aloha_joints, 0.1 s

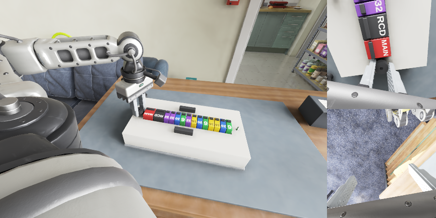R joints 10 121 17 112 -51 101 -152, 298 -358 300, 0 0 -100, 0 100 0, 110. L joints 79 100 -77 127 -87 91 -50, 283 405 89, 0 0 -100, -97 -23 0, 25. Torso joints 379. Base. Head 49 40. Camera 96 64 412, 51 57 -64, 75 -66 0
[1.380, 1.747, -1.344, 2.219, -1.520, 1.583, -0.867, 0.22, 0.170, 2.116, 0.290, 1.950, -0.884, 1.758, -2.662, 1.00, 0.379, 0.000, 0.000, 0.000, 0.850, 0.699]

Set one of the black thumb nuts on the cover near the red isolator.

[1.378, 1.749, -1.349, 2.222, -1.522, 1.571, -0.871, 0.10, 0.169, 2.117, 0.291, 1.949, -0.883, 1.758, -2.662, 1.00, 0.379, 0.000, 0.000, 0.000, 0.848, 0.699]
